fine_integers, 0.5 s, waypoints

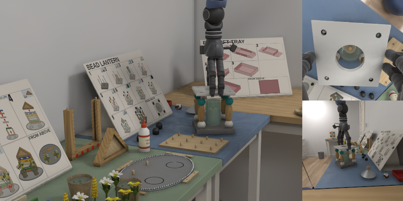R 519 -611 164, 0 3 -100, -4 100 3, 135, tips 0 -84 176, 15 73 178, -15 73 178. Base. Camera 729 1198 538, 1 -97 -23, -100 -1 -2
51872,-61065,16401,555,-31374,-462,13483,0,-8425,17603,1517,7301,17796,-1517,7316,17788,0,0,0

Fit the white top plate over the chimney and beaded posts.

51784,-61105,15261,553,-31379,-451,11991,0,-7117,17890,1517,6276,17914,-1517,6289,17907,-4,-3,-2
